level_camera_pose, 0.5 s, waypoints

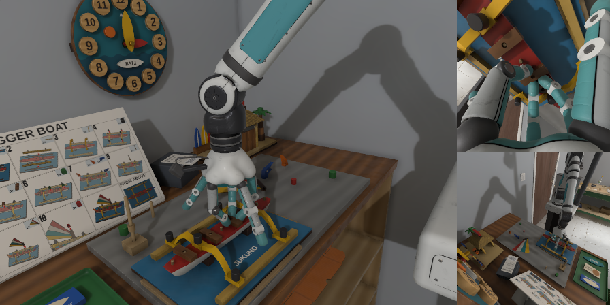R -15 339 545, 0 100 0, 67 0 75, 15, tips 0 -16 147, 102 -33 139, 10 12 146, -9 12 146, -101 -32 140. Base. Camera 432, -2 35 94, 100 6 0
R496585386500600500567500575015t500500500i500500500m500500500r500500500l500500500 B500500500

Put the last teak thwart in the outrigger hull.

R496585386500600500567500575018t500499500i501500499m501501500r500501500
